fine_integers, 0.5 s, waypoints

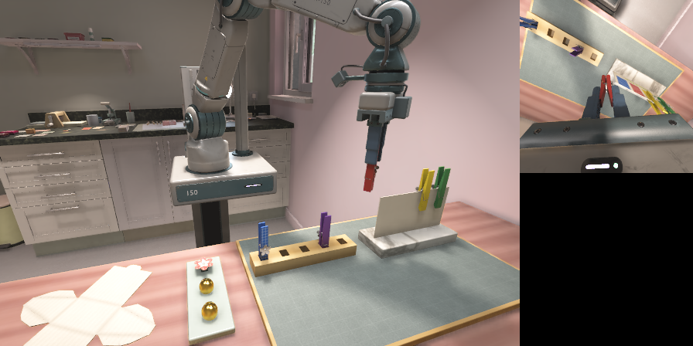R 531 287 228, -1 0 -100, -57 82 1, 17. Base. Camera 925 -54 363, -91 25 -33, 27 96 -1
53058,28724,22808,9337,-29899,-105,1702,0,0,0

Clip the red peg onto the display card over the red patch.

53305,37705,22153,21533,-22766,-90,1586,-15,0,-1
